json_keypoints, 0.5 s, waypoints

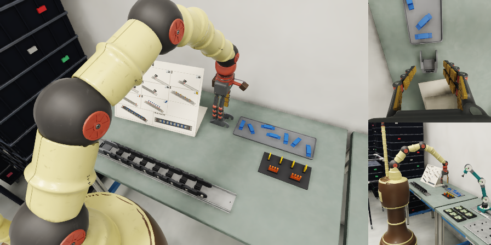R 726 -92 79, -1 1 -100, -100 5 1, 80. Base. Camera 37 -313 824, 56 35 -75, 45 -89 -8
{"arm": {"points": [727.0, -93.4, 199.3, 776.3, -94.8, 79.0, 676.3, -90.1, 79.6]}, "base": [0.0, 0.0, 0.000]}

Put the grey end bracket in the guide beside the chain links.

{"arm": {"points": [728.3, -94.3, 157.3, 777.8, -95.7, 37.1, 677.9, -90.8, 37.6]}}
